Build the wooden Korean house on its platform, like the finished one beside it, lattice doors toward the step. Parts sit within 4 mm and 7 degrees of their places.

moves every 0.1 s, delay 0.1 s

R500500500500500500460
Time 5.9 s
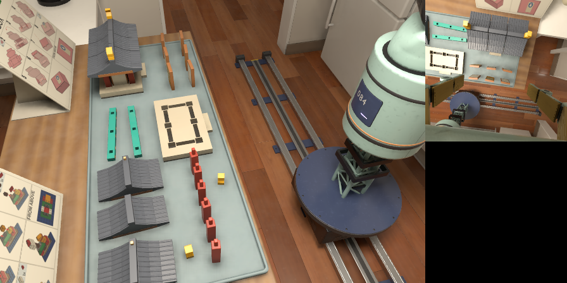C550 R457613511500600500477500597176e556471482

R501502494500502500460
R503505485500505500460
R507508472500509500460
R510509459500513500460
R511511450500515500460
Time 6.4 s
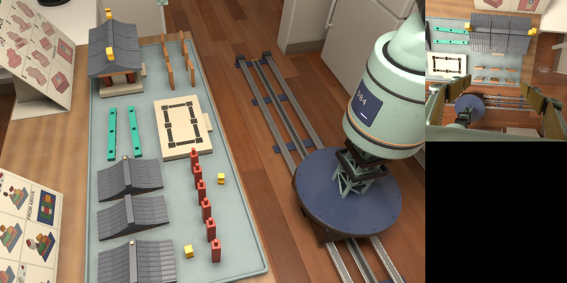C550 R459616503500600500487500599137e557470479

R511513447500516500460
R512515448499516500460
R512515448499516500460
R512516448499516499460
R512518447499516499471
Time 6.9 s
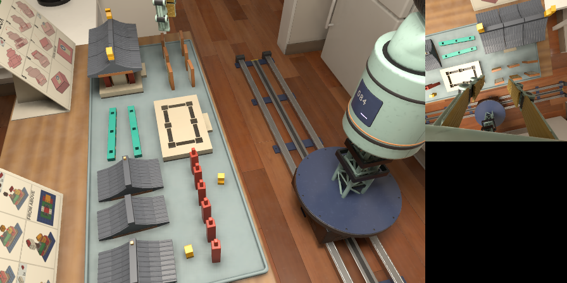C550 R466623475499600501517499598065e559466465

R512519448498516500500
R512518448498516500500
R512518448498516500500
R512519448498516500500
R512518448498516500500
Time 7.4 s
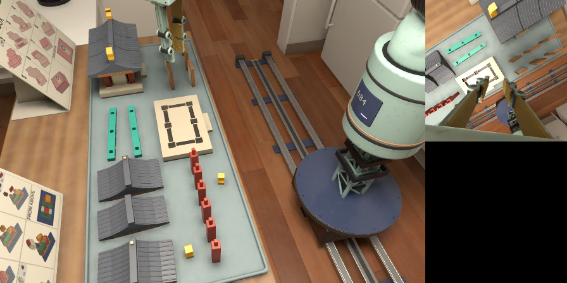C550 R472633446500600501546499589044e558467451

R511518448498516500500
R512518448498517499500
R512518448498517500500
R511517448498516500500
R512515448498516500500
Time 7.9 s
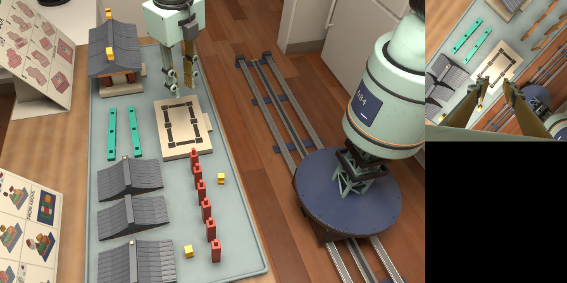C550 R479643418500600501572499570044e556469435

R512514448498516500500
R512514448498516500500
R511512452498515500500
R509510457498513500500
R507506468498510500500
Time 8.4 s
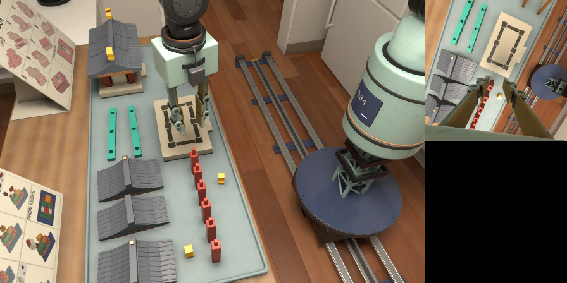C550 R486650391500600501589500546044e555473418

R505504478498507499500
R502502488
R500500496499501500500
hold
R500499501499500500500
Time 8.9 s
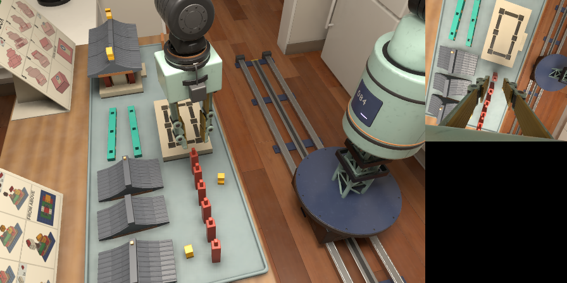C550 R487652383500600501593500538044e556475411

hold
hold
R500504499
R500510499500499500500
R499517499500498500500
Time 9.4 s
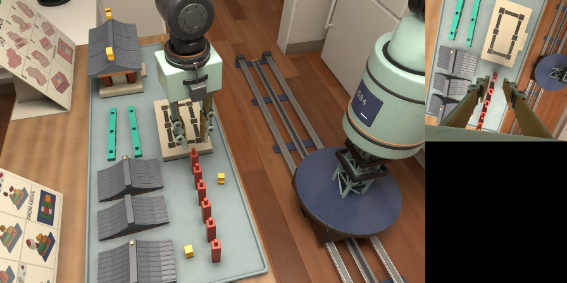C550 R487653383500600500593500538044e555475412

R499523498500498500500
R499528498500498500500
R500530498500498500500
R500525499
R500521500500499501500
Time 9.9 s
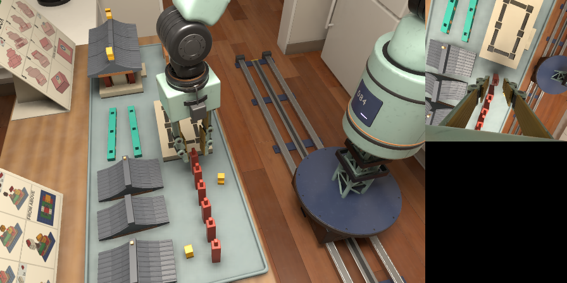C550 R487666382501600501591499541044e548483408

R500515500
R500510500
R500505500
hold
hold
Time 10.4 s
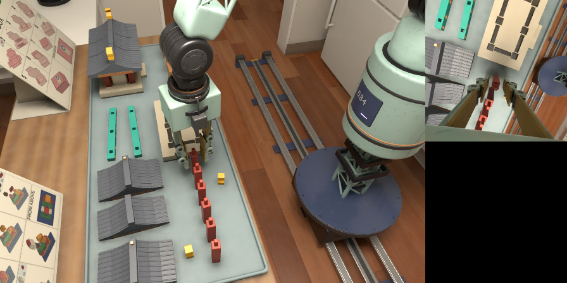C550 R487673382500600501591500542044e544487406

R500499500499500500467
hold
R500500500500500500500
hold
hold
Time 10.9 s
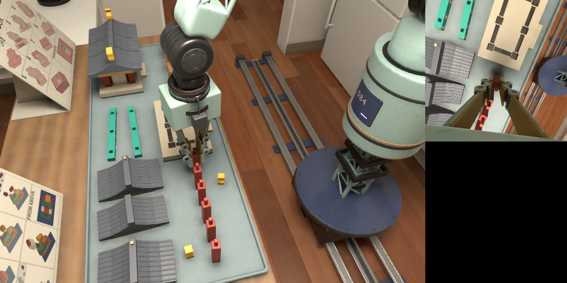C550 R487672382500600500591500542019e544487407

hold
hold
R500492500
R500479500
R498470505
R495470513500501500500
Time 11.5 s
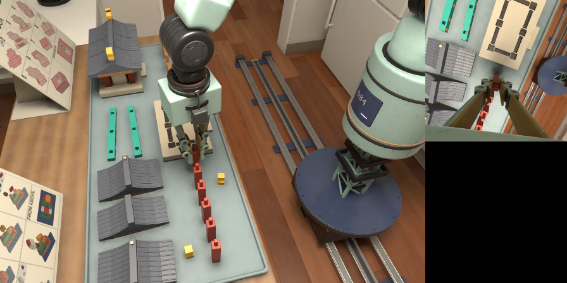C550 R487666382499600500591500542019e547485407

R489475525500503499500
R484479536500504499500
R481485542500504499500
R480490544501504500500
R480494545501504501500
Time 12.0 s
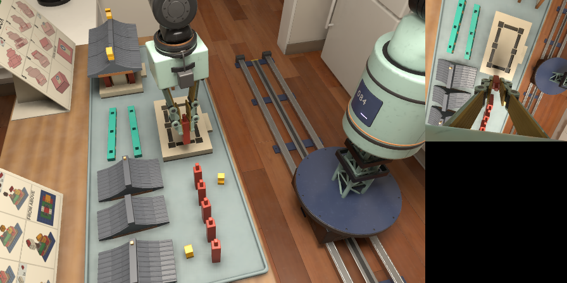C550 R480655399501600499593500537019e549478420

R480496545502504501500
R481499544502504500500
R481502544502504500500
R480505545501504501500
R480505545501504501500
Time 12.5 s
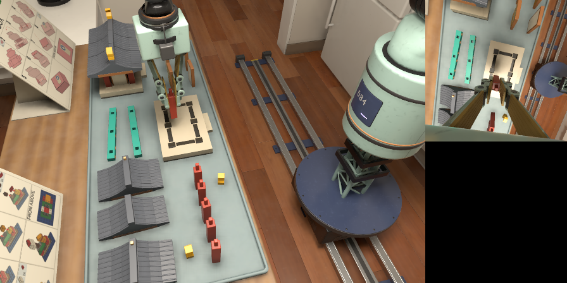C550 R469654423501600499596499529019e544479434

R481507542501504501500
R484509536502504501500
R488511527502503501500
R492512518
R495514510
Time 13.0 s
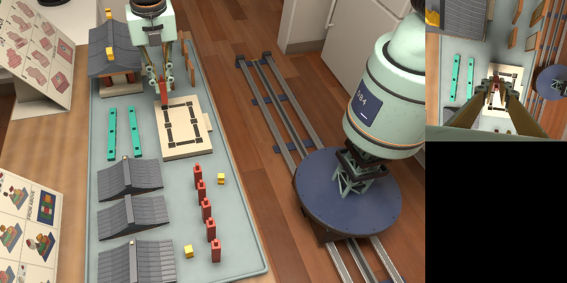C550 R460658442501600499597499523019e537484447

R498516503
R500513500
R500508499
R501504500
hold
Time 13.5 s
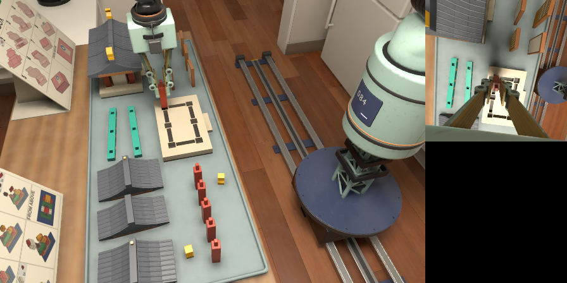C550 R459665444500600500597500523019e534488447

hold
hold
hold
R500500499500501500500
R500501498
R500502499
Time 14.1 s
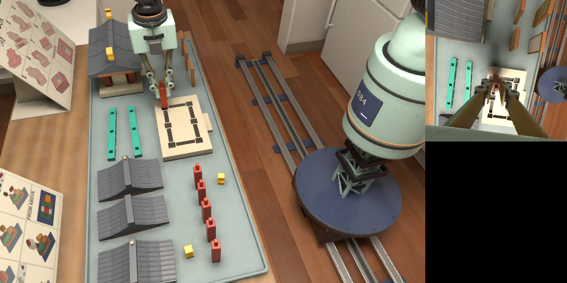C550 R460665443500600500597500523019e533489447

R500504500
R500505500
R500505500
R500504500
R500504500
